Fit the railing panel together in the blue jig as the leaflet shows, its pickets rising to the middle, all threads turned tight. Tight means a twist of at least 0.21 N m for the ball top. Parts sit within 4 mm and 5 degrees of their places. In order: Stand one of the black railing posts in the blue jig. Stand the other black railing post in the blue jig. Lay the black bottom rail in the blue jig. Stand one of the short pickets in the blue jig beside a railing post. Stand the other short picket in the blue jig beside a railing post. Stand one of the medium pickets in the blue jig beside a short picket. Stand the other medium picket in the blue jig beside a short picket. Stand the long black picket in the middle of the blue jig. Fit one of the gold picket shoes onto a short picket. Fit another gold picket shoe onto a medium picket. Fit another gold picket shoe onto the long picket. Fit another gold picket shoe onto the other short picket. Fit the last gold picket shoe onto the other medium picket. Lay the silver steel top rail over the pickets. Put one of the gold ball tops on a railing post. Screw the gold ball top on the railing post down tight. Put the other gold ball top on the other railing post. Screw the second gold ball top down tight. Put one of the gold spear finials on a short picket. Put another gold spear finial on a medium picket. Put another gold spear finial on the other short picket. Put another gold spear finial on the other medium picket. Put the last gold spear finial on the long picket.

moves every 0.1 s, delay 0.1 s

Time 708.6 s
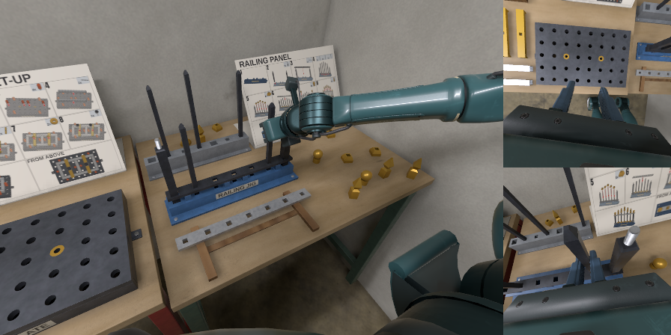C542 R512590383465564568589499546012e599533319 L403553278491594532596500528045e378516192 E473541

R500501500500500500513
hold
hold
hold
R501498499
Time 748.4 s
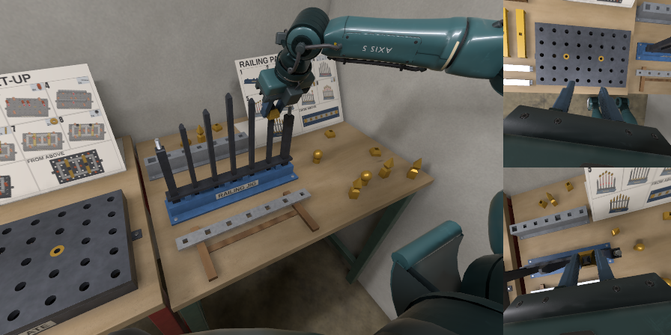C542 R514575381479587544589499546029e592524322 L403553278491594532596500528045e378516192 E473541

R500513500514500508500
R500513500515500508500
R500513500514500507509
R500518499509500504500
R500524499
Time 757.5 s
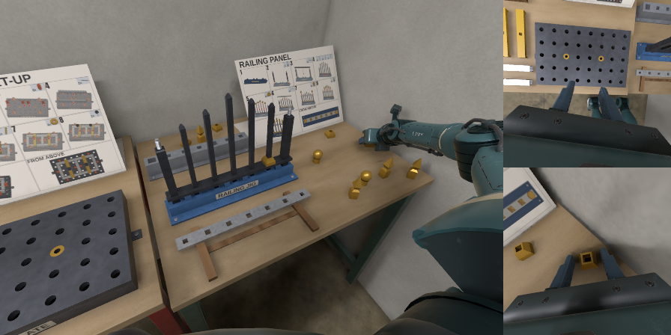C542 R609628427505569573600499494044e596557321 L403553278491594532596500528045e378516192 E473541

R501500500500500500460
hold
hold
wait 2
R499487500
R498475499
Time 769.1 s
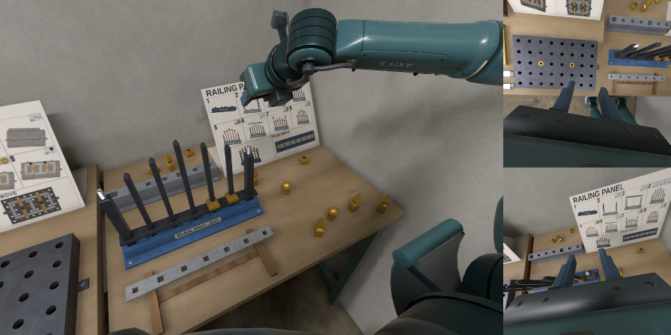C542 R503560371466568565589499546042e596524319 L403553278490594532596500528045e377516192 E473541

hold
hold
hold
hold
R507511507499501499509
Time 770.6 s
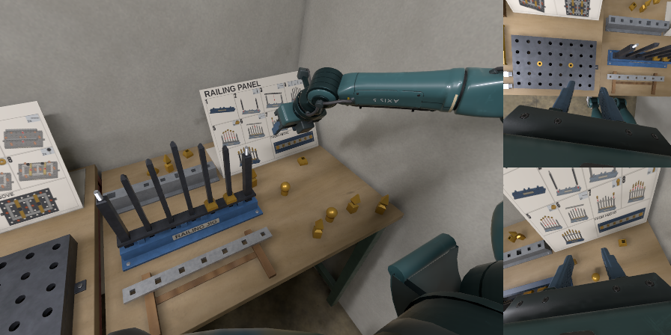C541 R526595393477580556593500538051e599535320 L403553278491594532596500528045e378516192 E473541

R527540526495503498500
R528541526494504498500
R527540525494504498500
R526539525495503498500
R525536524496503498500
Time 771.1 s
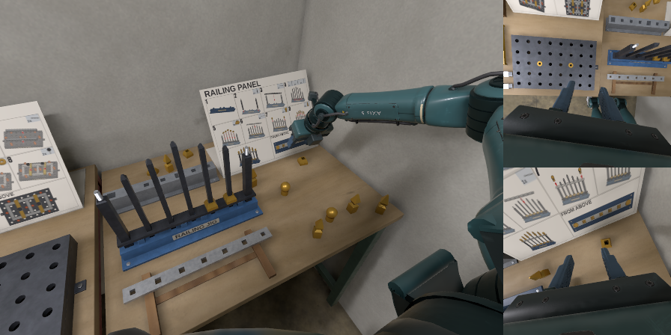C542 R541617407484586548595500531051e592541325 L403553278491594532596500528045e378516192 E473541

R521530519496503498500
R514521513
R507511507499501499500
hold
hold
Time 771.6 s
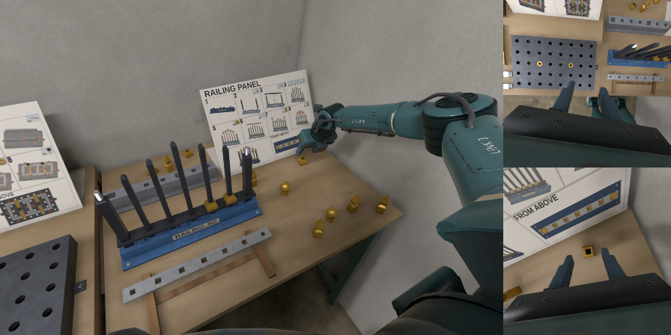C542 R550631416488589543596499528051e583550329 L403553278491594532596500528045e378516192 E473541

R501499500
R501501501
R499509502
R498517504
R499521505
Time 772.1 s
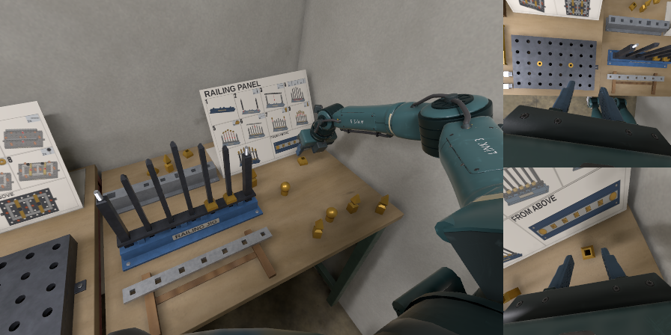C541 R550633416488589543596499528051e582551329 L403553278491594532596500528045e378516192 E473541

R498521505
R498519505
R499516504
R500509502
R500503501
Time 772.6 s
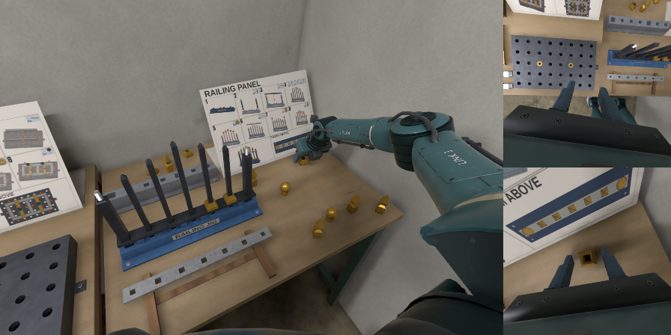C542 R549643419488589543596499528051e574559331 L403553278491594532596500528045e378516192 E473541

hold
hold
R500500500500500500460
R500500500500500500460
R500500500500500500460
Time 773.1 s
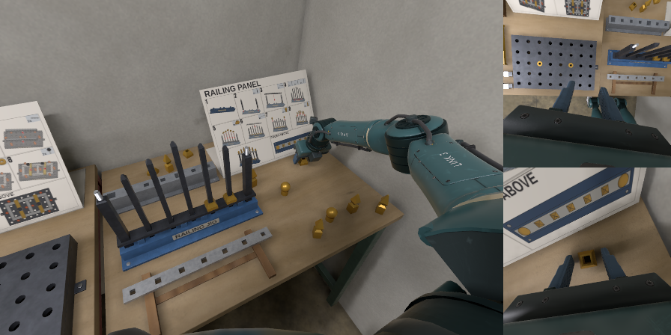C542 R549644419488589543596499528047e573560331 L403553278491594532596500528045e378516192 E473541

R500500500500500500462
hold
hold
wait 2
R500487500
R499473500e511477502
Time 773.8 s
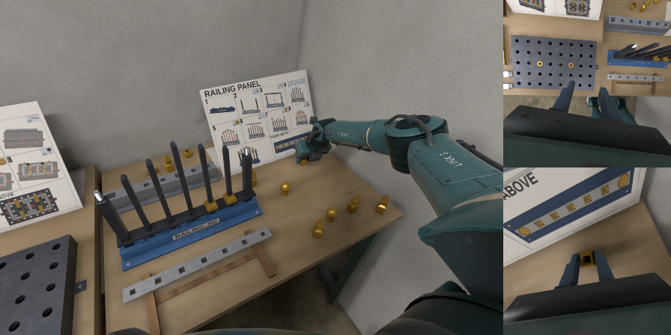C542 R549644419488589543596499528028e573560331 L403553278491594532596500528045e378516192 E473541

R494465498e513472501
R488463495
R479461492500499500500
R472459489500498500500
R467458487500498500500
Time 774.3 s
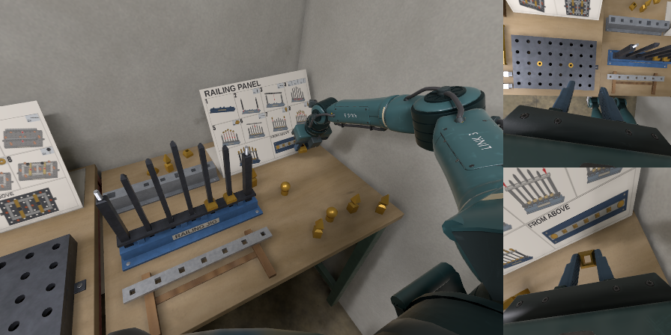C542 R544626417488589544596499528028e580547330 L403553278491594532596500528045e378516192 E473541

R467457487499498500500
R467458487499498500500
R466458488500497500500
R466457488
R467457487500498500500
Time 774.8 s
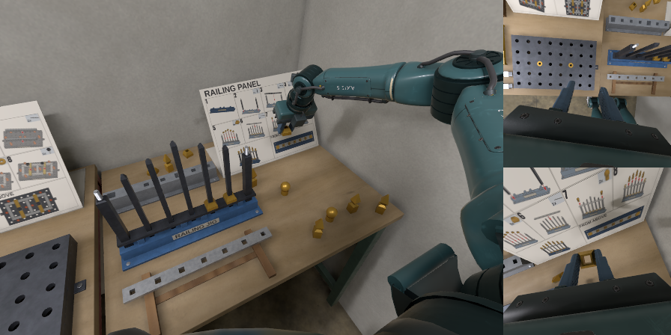C542 R527603410487589543595498532028e580535330 L403553278490594532596500528045e378516192 E473541

R467458487500498500500e488478501
R467458487500498500500
R467458488499498500500
R467458488499498500500
R467458486500497500500
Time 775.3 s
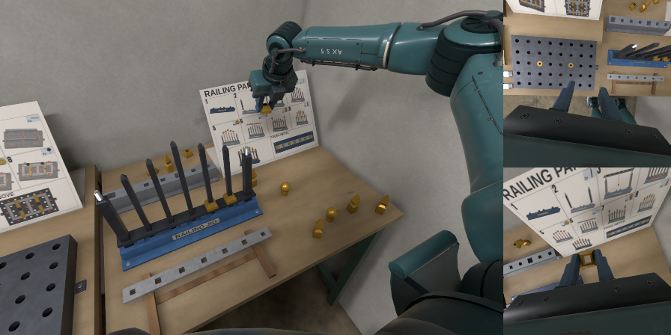C542 R509580404486589543594498535028e573524331 L403553278491594532596500528045e378516192 E473541

R466461483
R464468476500498501500
R464476469500497500500
R465486462500497500500e488484496
R468496457500498500500e490486496
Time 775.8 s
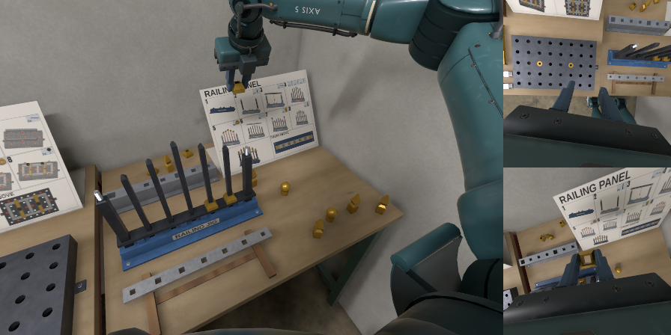C542 R491562392484589543592498539028e564515330 L403553278491594532596500528045e378516192 E473541

R470503455500498500500e491490497
R470506454500498500500e489492498
R471507454499498500500e486492498
R471507454499498500500e483493498
R472507454500497500500e480492497
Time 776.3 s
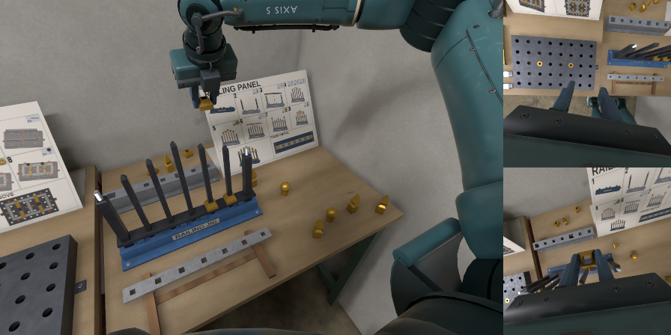C542 R474563368482589542591498542028e558509328 L403553278490594532596500528045e378516192 E473541

R474506457
R479505466
R485504476499499500500
R492503488
hold
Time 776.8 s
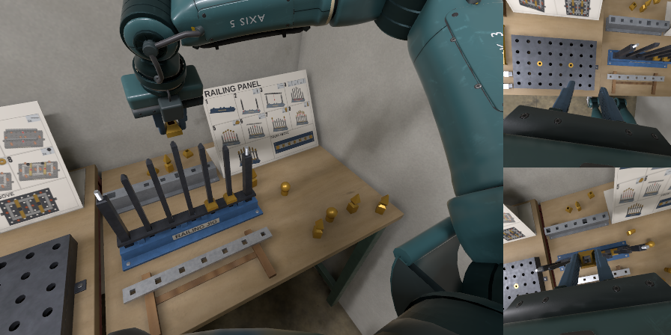C541 R462565348481589542589498545028e548506327 L403553278491594532596500528045e378516192 E473541

R500500500
hold
R500500500500500501509
R501506500500499501500
R501512499
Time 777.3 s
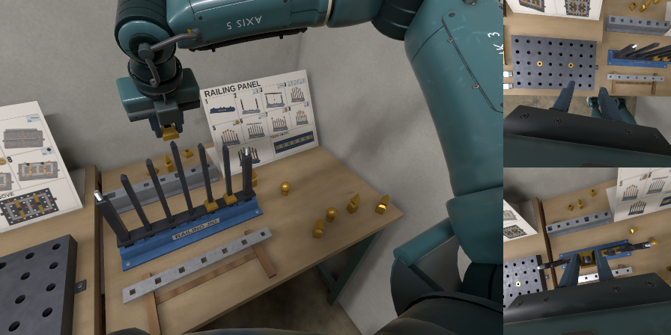C542 R462566347479589541589499546029e547506327 L403553278491594532596500528045e378516192 E473541

R501515499
R500516500
R500520500
R500525500502500501500
R500521501507500503500
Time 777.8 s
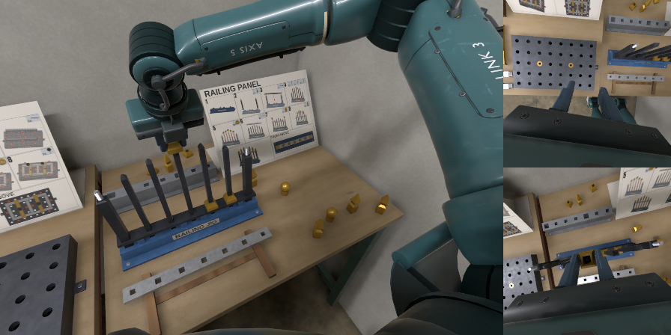C542 R462575347479589541589500546029e547509329 L403553278491594532596500528045e378516192 E473541

R501516501512500506500
R500513500515500508500
R500514499516500508500e496502501
R500515499513500507509
R500517499510500505500
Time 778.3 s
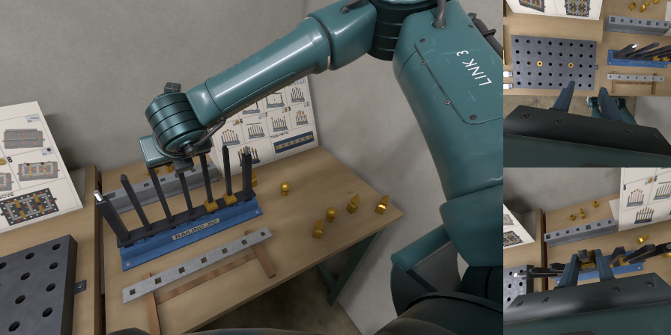C542 R462584347468574560588500547030e546512330 L403553278491594532596500528045e378516192 E473541

R500523500
R500528500502500501500
R500531501e490518504
R500531500
R500531500
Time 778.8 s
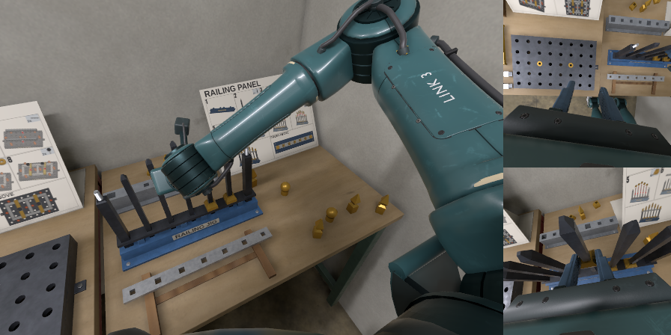C542 R462598346466568565588500547030e542520332 L403553278491594532596500528045e378516192 E473541

R500531500
R500532500
R500531500e492521502
R500531500e492519501
R500530500e491519500
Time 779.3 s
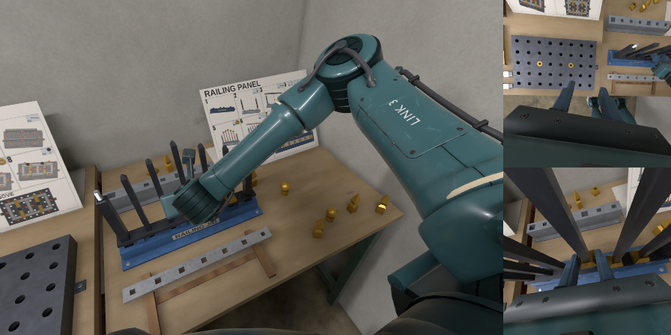C542 R462615346466568564588500547030e538532334 L403553278491594532596500528045e378516192 E473541

R500528500
R500523500
R500514500
hold
hold
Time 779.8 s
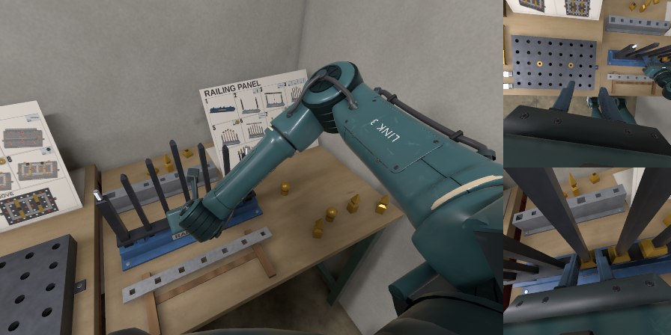C542 R462626346465568564588500547030e535541334 L403553278491594532596500528045e378516192 E473541

hold
R500499500500500500513
hold
hold
hold
R502494497
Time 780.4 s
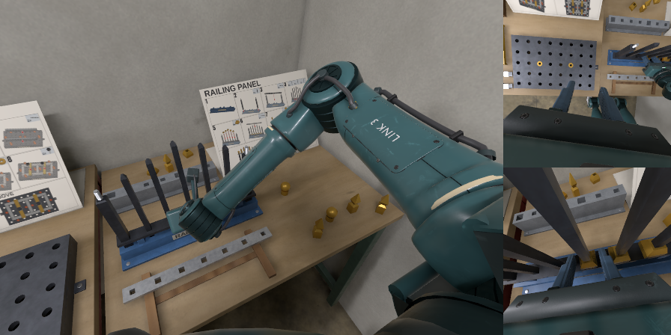C542 R462626346465568564588500547043e535541334 L403553278491594532596500528045e378516192 E473541

R504483492
R507472486e506479500
R510467480499499499500e507473499
R516465478497499497500e514470499
R523465480495499496500e524469499
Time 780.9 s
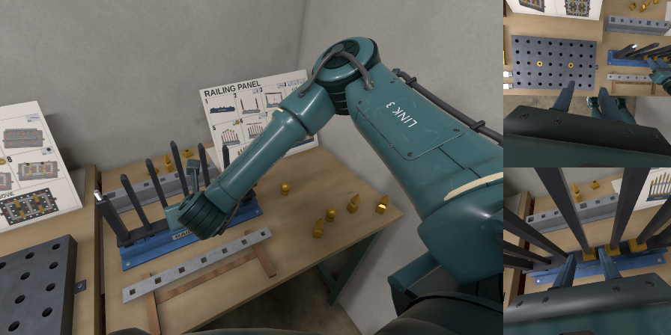C542 R465614339465569563588500548043e538533334 L403553278491594532596500528045e378516192 E473541

R530465489494498496500e537468497
R534465501493497495500e548465493
R536465510492497495500e555469488
R535466514493497496500e560482487
R535467515493497496500e561493485
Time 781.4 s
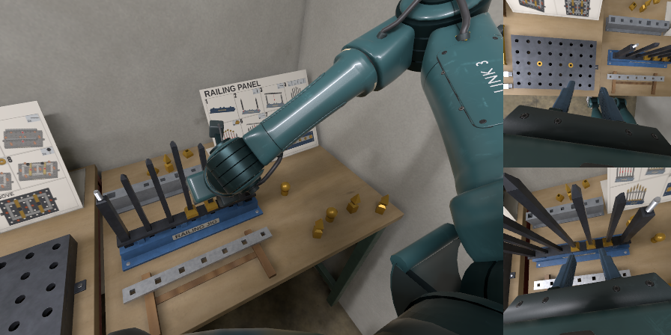C542 R482595338469579553586499552043e559516331 L403553278491594532596500528045e378516192 E473541

R536467516493498496500
R536466517494498496500
R535466516494497495500
R536467513493497495500
R538468508493497495500
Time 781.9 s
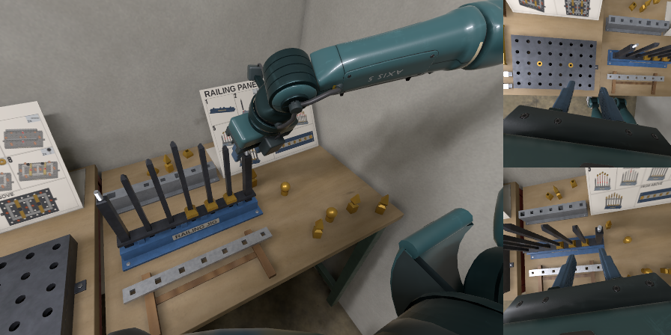C542 R501577347474587542583498556043e588514321 L403553278491594532596500528045e378516192 E473541

R539471498493497495500
R538478484492497495500e528507479
R531486476493497495500
R521494476495498496500
R511499483497499497500
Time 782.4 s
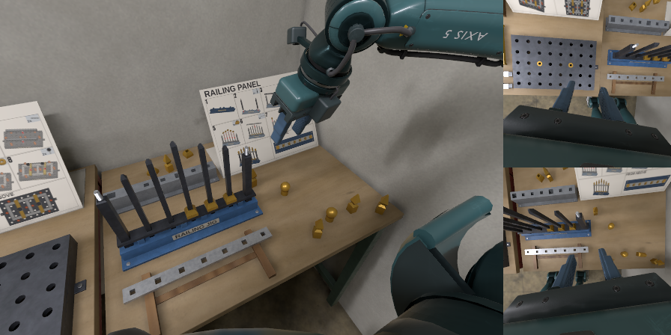C541 R520565342479593529580499560043e604518310 L403553278491594532596500528045e378516192 E473541

R504500492
R501501498
hold
hold
R500500500
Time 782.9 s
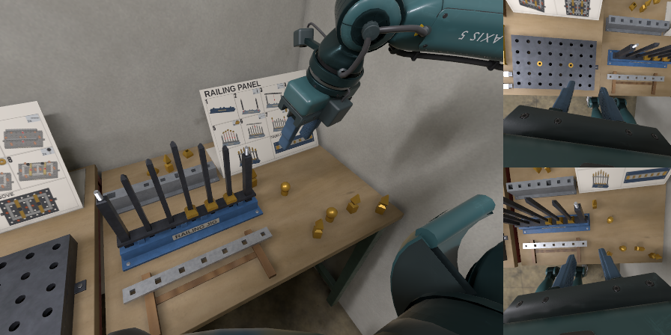C542 R522565338480594528580499560043e606520309 L403553278491594532596500528045e378516192 E473541

hold
B500500494
B500500483
B500500470
B500500459
B500500449
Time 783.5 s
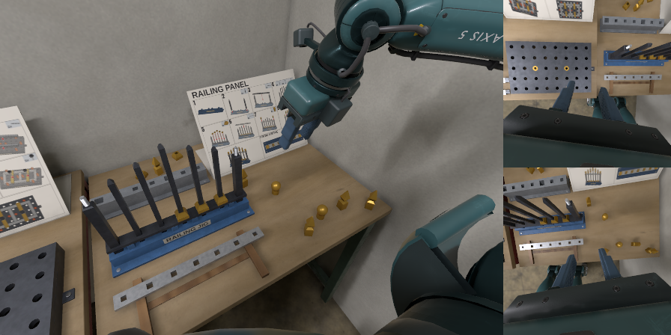C542 R522565338481594528580499560043e605520310 L403553278491594532596500528045e378516190 E473541

B500500440
B500500432
B500500427
B500500423
B500500421
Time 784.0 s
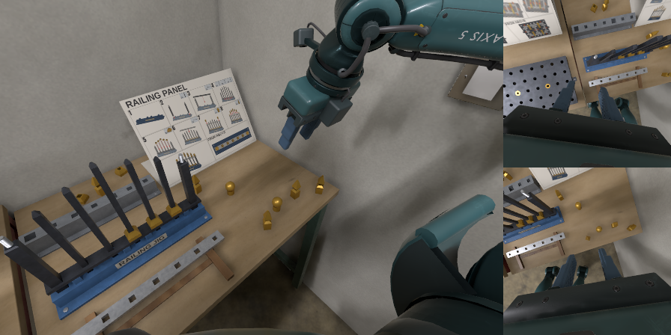C542 R522565338480594528580499560043e604520312 L403553278491594532596500528045e379516189 E473541

B500500422
B500500425
B500500430
B500500436
B500500444
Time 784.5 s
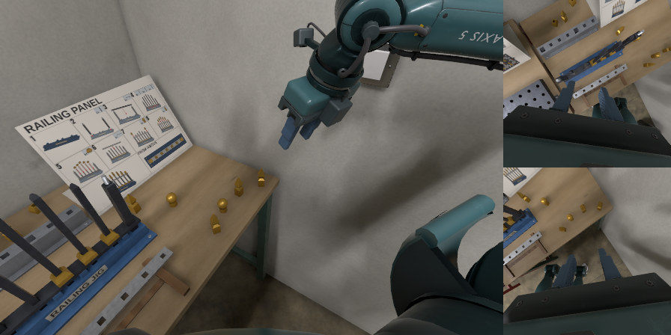C542 R522565338480594528580499560043e604520311 L403553278491594532596500528045e378516189 E473541

B500500453
B500500464
B500500476
B500500489
B504497498
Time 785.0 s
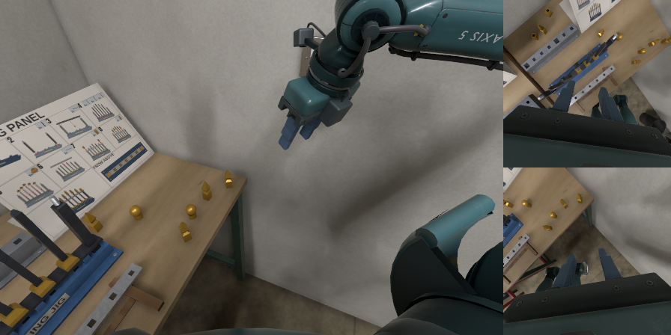C542 R522565338480594528580499560043e606520309 L403553278490594532596500528045e378516192 E473541

B514490501
B526481500
B532477500
B530478500
B520485500
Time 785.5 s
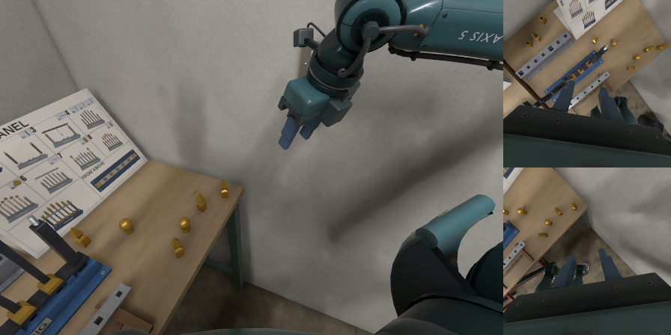C542 R522565338480594528580499560043e606519306 L403553277490594532596500528045e377516189 E473541

hold
hold
hold
hold
hold
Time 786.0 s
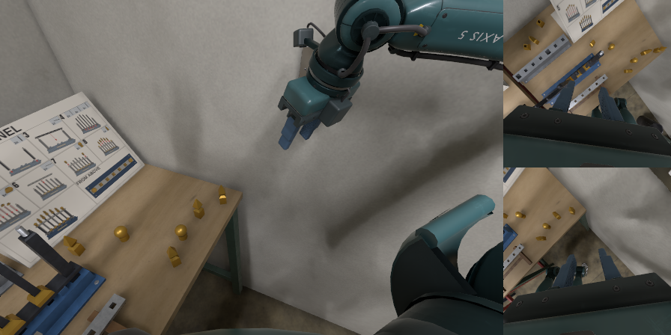C541 R522564338481594528580499560043e606520309 L403553278491594532596500528045e378516193 E473541

hold
hold
E504500
E521500
E550501
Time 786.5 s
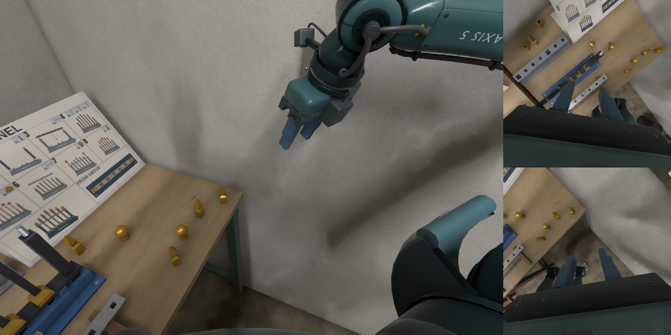C542 R523565338481594528580499560043e607520308 L403553279491594532596500527045e377516193 E474541

E584501
E615502
E635502
E643502
E637501
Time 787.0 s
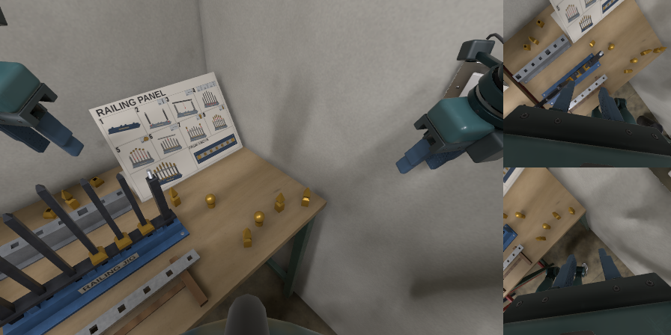C542 R575564314497594534599499512043e633519246 L441553321508594533597500476045e377516260 E504542

E619501
E589501
E553501
hold
hold
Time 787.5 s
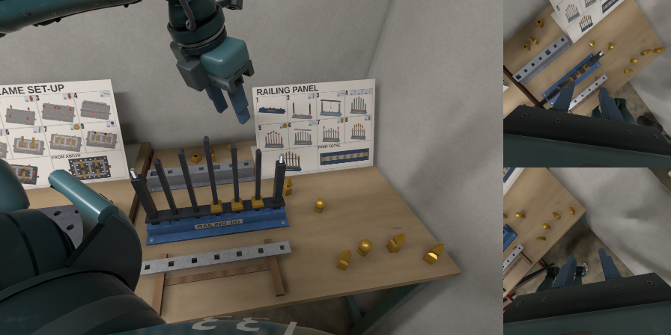C542 R608564266515594531592499461043e625519178 L497553340523594524572500431045e410516319 E534542

hold
hold
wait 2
L494509510500499500507
L488518521501499499500
L483526530501498499500
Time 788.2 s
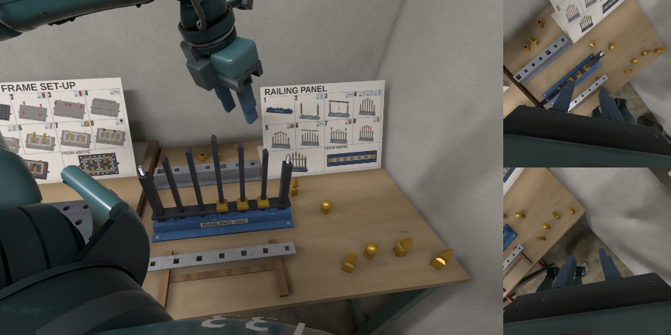C542 R609564264515594531591499459043e624519176 L498554341524594524571500430049e411517321 E535542

L481531535501498499500
L480533537501498499500
L478533538502497499500
L478533538502497499500
L478533538502498499500
